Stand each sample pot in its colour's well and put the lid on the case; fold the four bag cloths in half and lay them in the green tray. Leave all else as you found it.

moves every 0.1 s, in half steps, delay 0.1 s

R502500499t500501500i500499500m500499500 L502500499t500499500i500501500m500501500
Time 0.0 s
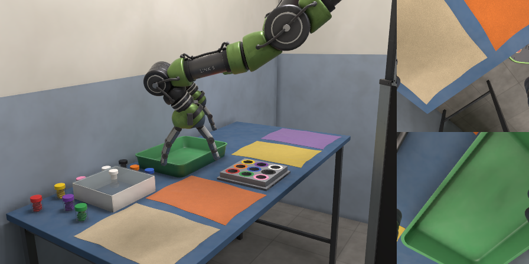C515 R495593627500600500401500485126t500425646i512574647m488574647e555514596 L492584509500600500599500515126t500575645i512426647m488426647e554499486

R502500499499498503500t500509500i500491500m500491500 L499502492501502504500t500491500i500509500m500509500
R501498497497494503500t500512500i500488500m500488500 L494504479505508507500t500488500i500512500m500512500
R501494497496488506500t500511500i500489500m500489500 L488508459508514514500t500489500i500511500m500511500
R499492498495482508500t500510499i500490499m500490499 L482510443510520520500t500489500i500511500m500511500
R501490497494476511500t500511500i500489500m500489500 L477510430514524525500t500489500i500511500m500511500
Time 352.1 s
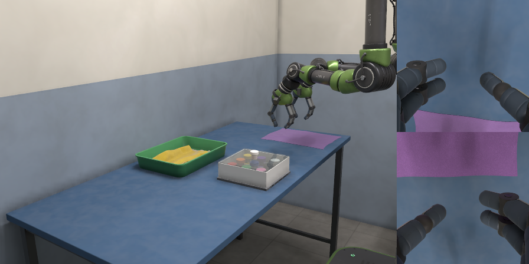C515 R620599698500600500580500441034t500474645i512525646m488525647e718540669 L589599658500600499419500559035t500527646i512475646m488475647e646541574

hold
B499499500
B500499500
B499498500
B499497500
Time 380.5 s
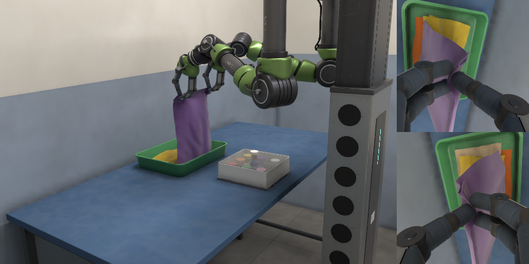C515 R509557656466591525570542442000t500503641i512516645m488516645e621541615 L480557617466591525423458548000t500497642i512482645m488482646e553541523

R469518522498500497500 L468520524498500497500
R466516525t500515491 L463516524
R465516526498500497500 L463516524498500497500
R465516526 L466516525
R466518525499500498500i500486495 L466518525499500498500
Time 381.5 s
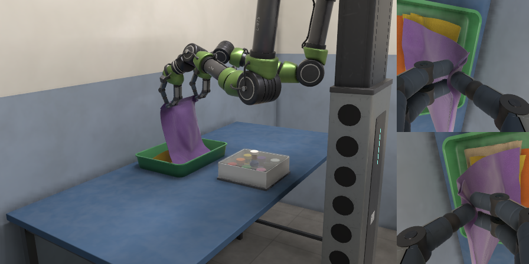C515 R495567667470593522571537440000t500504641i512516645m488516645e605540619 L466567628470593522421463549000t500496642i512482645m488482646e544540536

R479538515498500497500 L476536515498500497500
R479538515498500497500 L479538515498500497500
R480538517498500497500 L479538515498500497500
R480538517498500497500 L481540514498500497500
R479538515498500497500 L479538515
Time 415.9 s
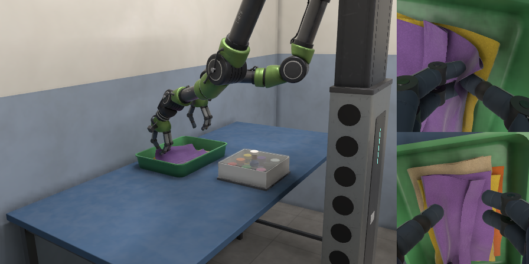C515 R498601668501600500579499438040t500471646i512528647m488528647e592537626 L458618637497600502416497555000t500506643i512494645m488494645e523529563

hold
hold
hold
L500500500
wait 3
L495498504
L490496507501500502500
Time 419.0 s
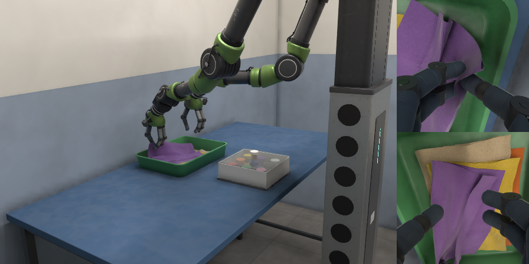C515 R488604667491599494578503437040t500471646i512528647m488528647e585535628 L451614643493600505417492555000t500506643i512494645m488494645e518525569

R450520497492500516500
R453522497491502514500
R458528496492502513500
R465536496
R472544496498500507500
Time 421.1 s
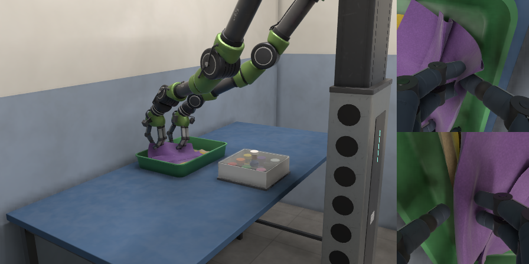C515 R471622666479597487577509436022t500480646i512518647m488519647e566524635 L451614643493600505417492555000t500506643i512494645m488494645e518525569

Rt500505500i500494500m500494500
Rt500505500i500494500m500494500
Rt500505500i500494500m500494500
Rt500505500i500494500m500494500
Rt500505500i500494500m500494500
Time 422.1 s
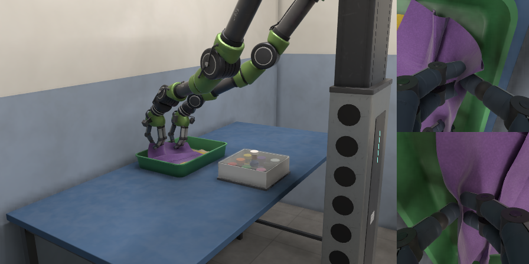C515 R471622666479597487577509436000t500489647i512505649m488506649e566524635 L451614643493600505417492555000t500506643i512494645m488494645e518525569

Rt500527485i500478488m500478488
Rt500528483i500477487m500476487
R500500500t500528484
hold
R498498501
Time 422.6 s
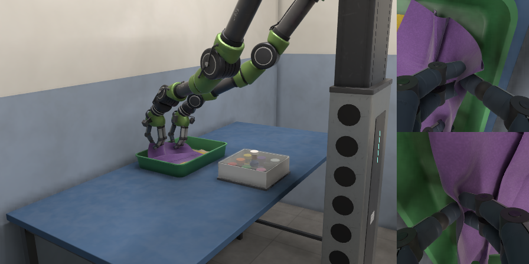C515 R471621666479597487577509436000t500490647i512504648m488506648e566524635 L451614643493600505417492555000t500506643i512494645m488494645e518525569

hold
hold
hold
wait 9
R502494499502500499500 L502498499
R503486500502500496500 L503496498
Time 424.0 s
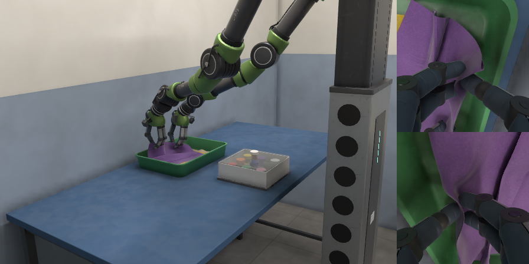C515 R471621666479597488577509436000t500490647i512504648m488506648e566524635 L451614643493600505417492555000t500506643i512494645m488494645e518525569

R504480499504500495500 L505494496
R506478498505500494500 L505494496
R506476498506502495500 L505494496
R504476499505502496500 L506494498
R504478499505500496500 L506494498
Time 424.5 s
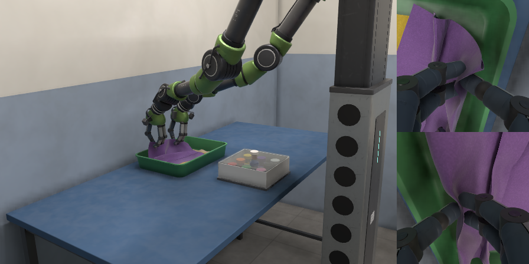C515 R472617666482598491577508436000t500490647i512504648m488506648e568526634 L451613643493600505417491555000t500506643i512494645m488494645e519526568

R504480499505500496500 L503494498503500500500
R504486499
hold
L502500499500500500500
hold
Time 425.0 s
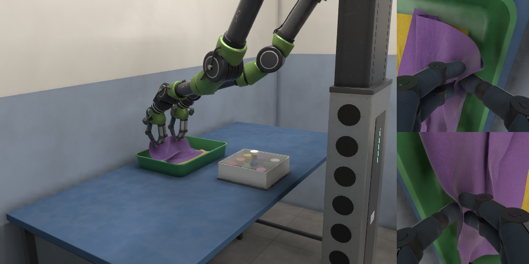C515 R472613666484598493577508436000t500490647i512504648m488506648e571528632 L452612643493600506417491555000t500506643i512494645m488494645e520527566

hold
hold
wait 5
R507492492 L510490493
R513480488 L516480488
R520472483 L523474481
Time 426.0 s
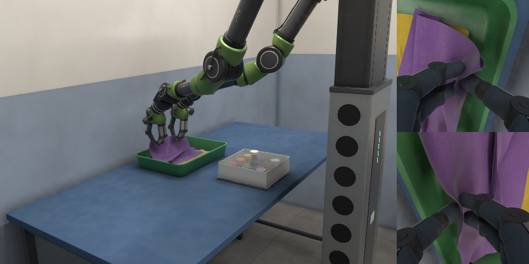C515 R473613666484598493577508436000t500490647i512504648m488506648e572529631 L452611642493600506417491555000t500506643i512494645m488494645e522529564

R521466482502498499500 L525470479
R520466480 L526470478500498500500
R520466480 L526470478
R521468482 L525472479
R521468482 L525472479
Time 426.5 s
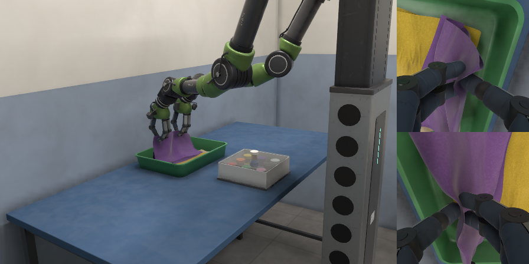C515 R477605662485599494577508437000t500490647i512504648m488506648e580533628 L458604638493600506416491554000t500506643i512494645m488494645e528533557

R521468482 L525470479497498500500
R521468482 L526470478
R523468481 L526470478
R523468481 L526472478
R525470479 L525470479
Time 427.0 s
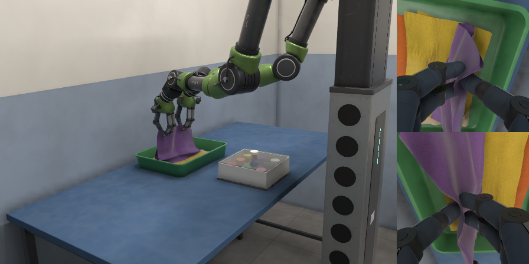C515 R481598659485599494577508437000t500490647i512504648m488506648e585535626 L462598634493600505416491553000t500506643i512494645m488494645e532536552

R523470478 L526470478
R526472478 L526470478
R525472479 L528472477
R526472478 L526472478
R525472479 L526472478
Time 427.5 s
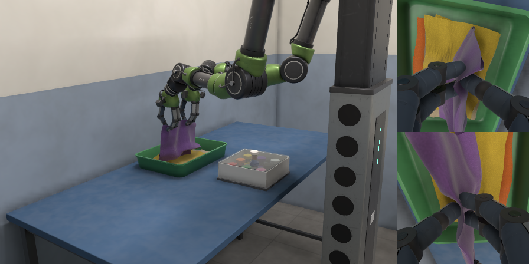C515 R486592654485599494577508437000t500490647i512504648m488506648e592538623 L468592629493600505416491553000t500506643i512494645m488494645e537538547

R526472478 L526470481
R526472478 L527472480
R526472478 L526472478
R525472479 L526472478
R524474482 L525474479
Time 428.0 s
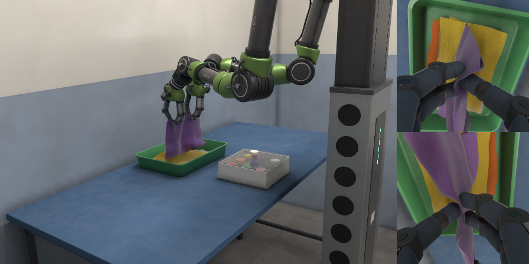C515 R492585650484599494577508437000t500490647i512504648m488506648e597539621 L473585625493600505416491553000t500506643i512494645m488494645e540539542

R521480485 L521478485
R515488489 L513488488
L506494495
R503500498500498497500
hold
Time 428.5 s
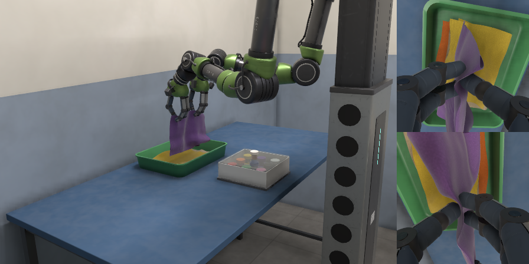C515 R495581647485599494577508437000t500490647i512504648m488506648e601540620 L477581622493600505416492553000t500506643i512494645m488494645e543540539

hold
hold
hold
hold
hold
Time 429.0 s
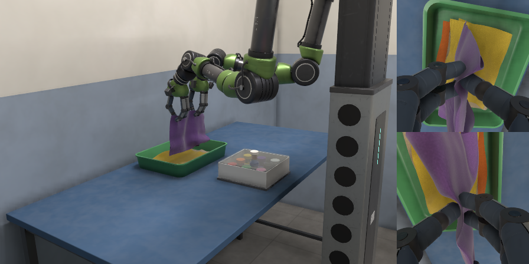C515 R495581647486599494578507438000t500490647i512504648m488506648e600540620 L477581622493600505416492553000t500506643i512494645m488494645e543540539

hold
hold
hold
hold
hold
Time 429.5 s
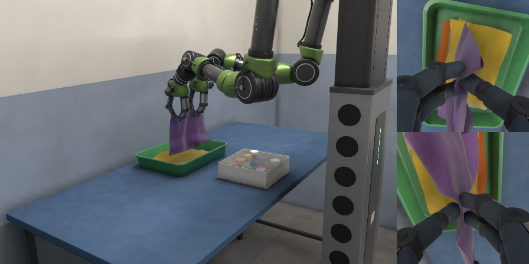C515 R495581647486599494578507438000t500490647i512504648m488506648e600540620 L477581622493600505416492553000t500506643i512494645m488494645e543540539

hold
hold
hold
hold
R510508493 L510508493
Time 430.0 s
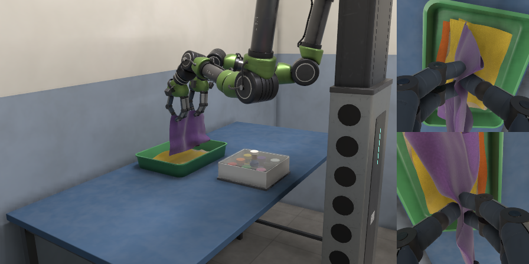C515 R495581647486599494578507438000t500490647i512504648m488506648e600540620 L477581622493600505416492553000t500506643i512494645m488494645e543540539

R518516487 L518516487499500498500
R526522481497500500500 L525522479
R527524480 L526524478499500496500
R526524481 L526526481
R521528485499500498500 L521528485
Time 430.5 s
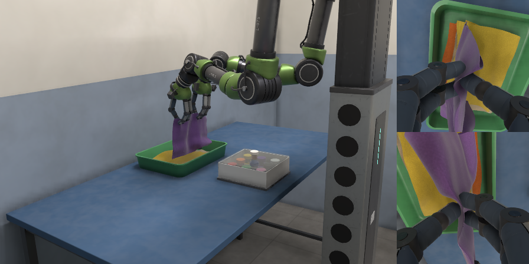C515 R499584644486599493578506438000t500490647i512504648m488506648e605540619 L481584619495600504416493553000t500506643i512494645m488494645e545541535

R511528492 L513530491499500498500
R502530499499500498500 L502528499
R489524508 L489526508
R479520515 L479520515
R473514520 L473514520
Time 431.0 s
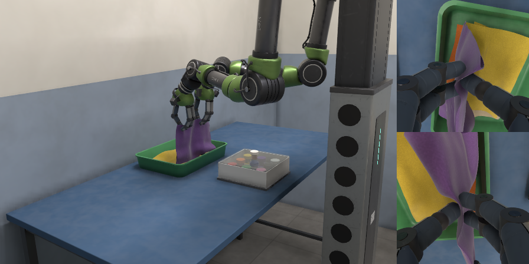C515 R500590643487599492578505438000t500490647i512504648m488506648e606540618 L482590618496600503416495553000t500506643i512494645m488494645e546541534

R471512521 L471512521
R471514521 L471514521
R471514521 L471514521
R473518520 L473518520
R473520520 L473520520
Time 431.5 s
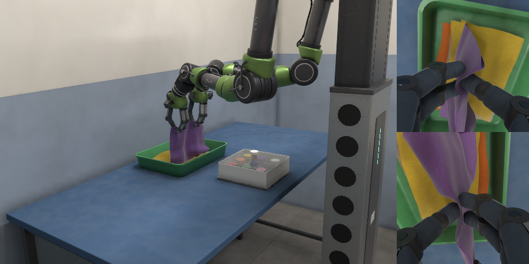C515 R493593648487599492578505438000t500490647i512504648m488506648e597539621 L475593623496600503415495553000t500506643i512494645m488494645e541539541

R473522520 L473522520
R474524519 L474524519
R476524518 L474524519
R476526518 L476526518
R477528517500500500500 L477528517500500500500
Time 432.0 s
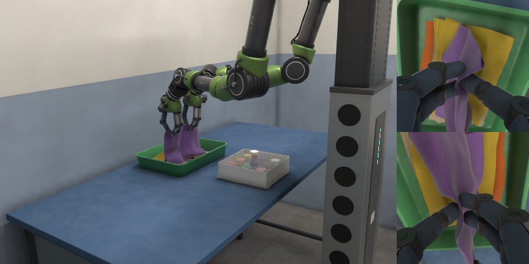C515 R487598653487599492578505438000t500490647i512504648m488506648e590537623 L469598628496600503416495553000t500506643i512494645m488494645e536538547

R477528517 L479530515
R477530517499500498500 L477530517499500498500
R477530517 L477530517
R479530518 L477528517
R480530517 L479530515
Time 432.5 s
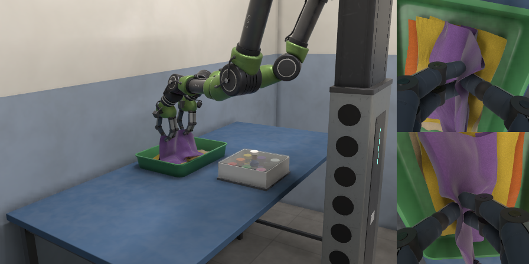C515 R482604657488599491578504438000t500490647i512504648m488506648e583534626 L464605632497600502416496553000t500506643i512494645m488494645e531535553

R479528515500500500500 L479528515500500500500
R479530515499500498500 L479530515
R477528517 L477530517499500498500
R477530517 L477530517
R479530515 L477530517
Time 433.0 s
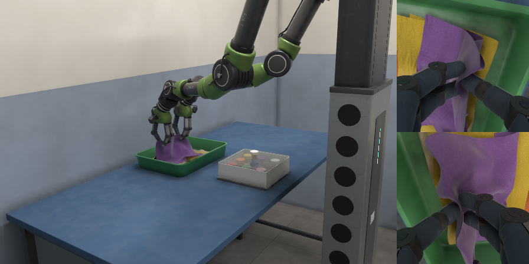C515 R477611660489599490578502438000t500490647i512504648m488506648e574530630 L459611635498600502415497553000t500506643i512494645m488494645e525531560

R479530515499500498500 L479528515
R477528517 L477528517499500498500
R476528518499500498500 L477528517
R477526517499500498500 L477526517
R481522514499500498500 L481522514499500498500
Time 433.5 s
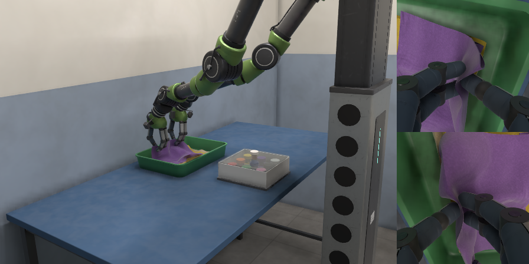C515 R472617664490599489578501438000t500490647i512504648m488506648e565524634 L454617639499600501415499553000t500506643i512494645m488494645e518526567

L489514508
hold
hold
hold
L502500499
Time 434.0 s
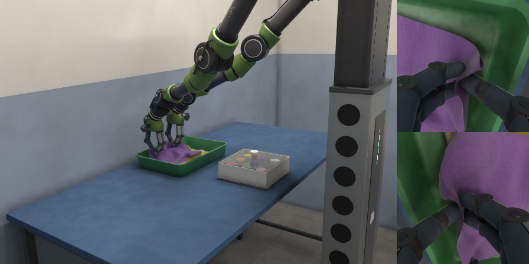C515 R469620666491599489578500438000t500490647i512504648m488506648e556517637 L451620641500600500415500553000t500506643i512494645m488494645e513520573

hold
R500502500
hold
hold
hold
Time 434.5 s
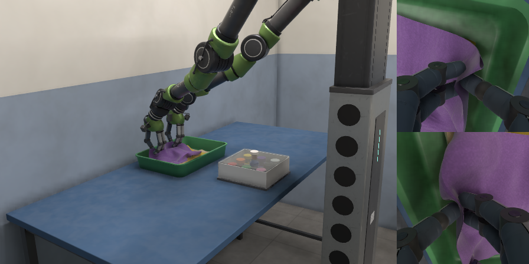C515 R469620666491599489578500438000t500490647i512504648m488506648e556517637 L451620641500600500415500553000t500506643i512494645m488494645e513520573

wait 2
Rt500524486i500482490m500480489
Rt500508494i500498496m500496495
Rt500489498i500516499m500514498
Rt500482499i500518499m500517499
Rt500480501i500523500m500521500
Rt500489501i500514501m500513501
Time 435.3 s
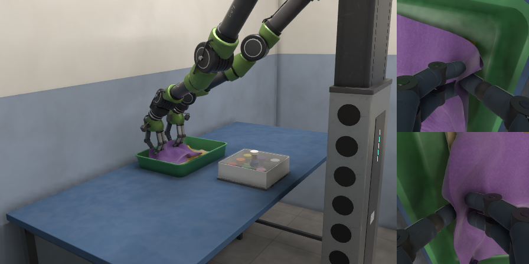C515 R469620666491599489578500438016t500482645i512514646m488515646e556517637 L451620641500600500415500553000t500506643i512494645m488494645e513520573

Rm500506500
Ri500502500
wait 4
R502498499
R502494499
R503486500
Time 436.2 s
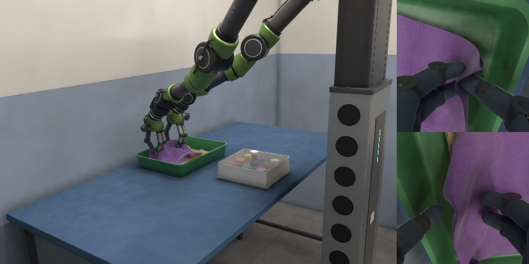C515 R469619666491599489578500438039t500471646i512528646m488527646e556517637 L451620641500600500415500553000t500506643i512494645m488494645e513520573

R504474502
R507464502
R511458502
R516456501
R521460502502500499500
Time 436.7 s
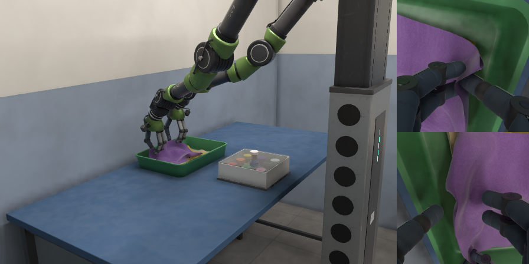C515 R470614666491599489578500438039t500471646i512528646m488527646e563523635 L451620641500600500415500553000t500506643i512494645m488494645e513520573

R530468503504500495500
R538474504505500494500
R545480504506500495500
R547482503506500495500
R548484502506498495500
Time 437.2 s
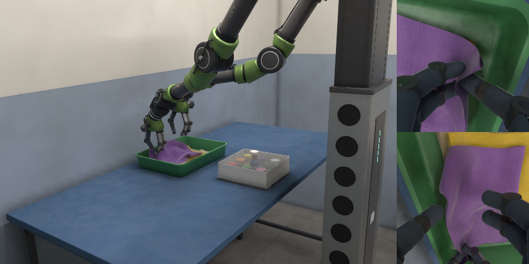C515 R477606667494599492578500438039t500471646i512528646m488527646e573529632 L451620641500600500415500553000t500506643i512494645m488494645e513520573

R550484503508498494500
R550486503507500492500
R550486503507500492500
R544486502505500494500
R538488502506500495500
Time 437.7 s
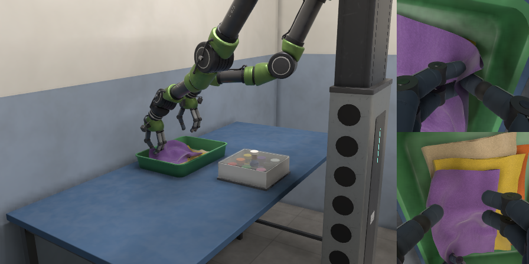C515 R488602668498600498579500438039t500471646i512528646m488527646e584535628 L451620641500600500415500553000t500506643i512494645m488494645e513520573

R528492501
hold
hold
hold
hold
L505490496
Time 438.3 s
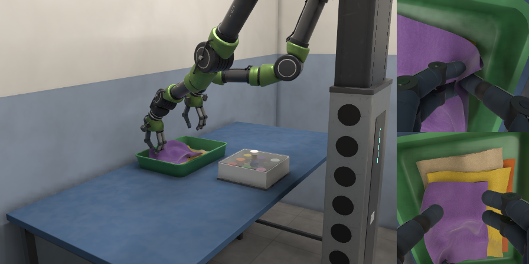C515 R493601669500600500578500438039t500471646i512528646m488527646e587536627 L451620641500600500415500553000t500506643i512494645m488494645e513520573

L511476495501500502500
L514468492502500503500
L516464491504500505500
L516464491
L516464491502500503500
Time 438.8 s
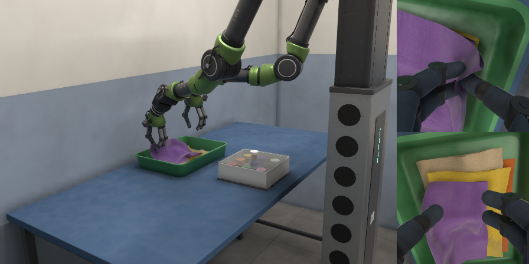C515 R493601669500600500578500438039t500471646i512528646m488527646e587536627 L453613639498600502415497553000t500506643i512494645m488494645e520527566

L517464493
L520466493501498502500
L521466492501498502500
L523466491
L525468489500498500500
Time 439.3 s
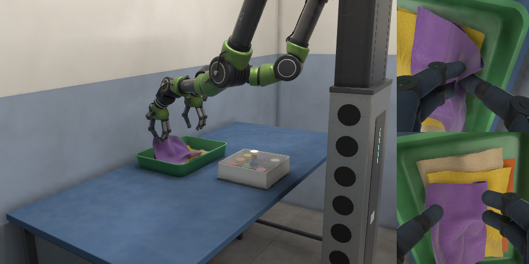C515 R493601669500600500578500438039t500471646i512528646m488527646e587536627 L457606638496600503415495552000t500506643i512494645m488494645e525531561

L525468489
L523468491500496500500
L523470491
L521472492
L520476493500498500500
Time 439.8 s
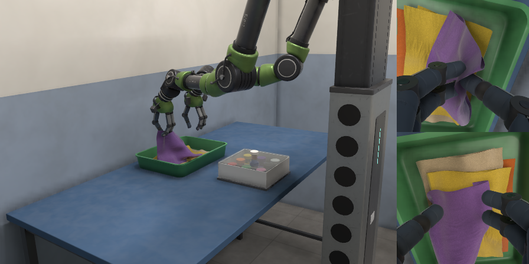C515 R493601669500600500578500438039t500471646i512528646m488527646e587536627 L462598636496600503414495551000t500506643i512494645m488494645e530534556

L514484495
hold
hold
hold
hold
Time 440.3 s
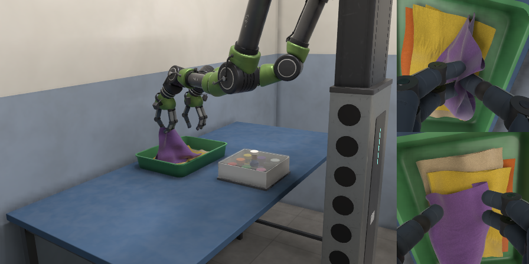C515 R493601669500600500578500438039t500471646i512528646m488527646e587536627 L464596636496600503414495550000t500506643i512494645m488494645e531535555

hold
hold
hold
hold
R502506506497500502500
R501510512493500508500
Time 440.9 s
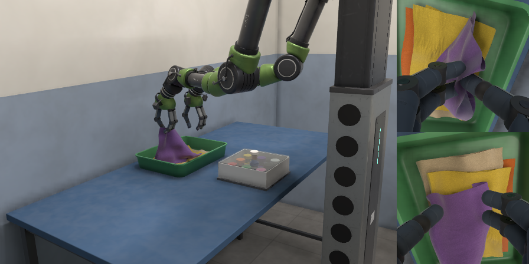C515 R493601669500600500578500438039t500471646i512528646m488527646e587536627 L464596636496600503414495550000t500506643i512494645m488494645e531535555

R500514517490500510500
R500516520488500511500
R499516523487500512500
R499516523488500514500
R499516523488500514500
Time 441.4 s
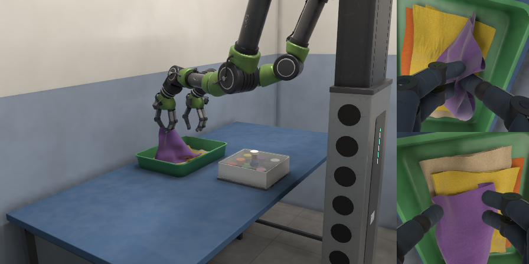C515 R492604673491599490578501438039t500471646i512528646m488527646e587535630 L464596636496600503414495550000t500506643i512494645m488494645e531535555

R500516520488500514500
R499516523488500514500
R500516520488502514500
R501512514
R502508509495502506500
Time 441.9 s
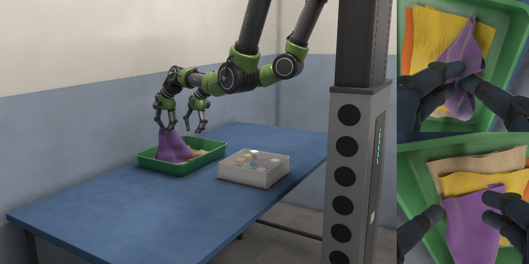C515 R491607678482597482578503437039t500471646i512528646m488527646e587535633 L464596636496600503414495550000t500506643i512494645m488494645e531535555

R500504503
hold
hold
hold
R491502494497504502500
R477502489494506505500
